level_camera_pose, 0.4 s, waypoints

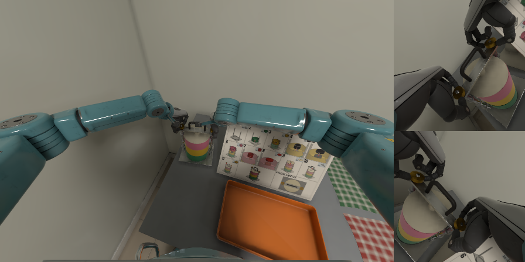R 76 436 416, 0 100 0, 2 0 100, 17, tips 17 25 107, 19 69 108, 6 45 72. L -75 440 442, 0 100 0, -49 0 -87, 13, tips 17 -27 106, 17 -66 108, 6 -45 63. Base. Head 0 46. Camera 629, 0 72 69, 100 0 0
R519609354500600500502500600017t500500500i500500500m500500500 L481610361500600500451500413013t500500500i500500500m500500500 B500500500 E500500

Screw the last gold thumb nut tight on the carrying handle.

R519609354500600500502500600009t486506499i511493499 L481610361499600500451500413000t499496498i501508497 E501500
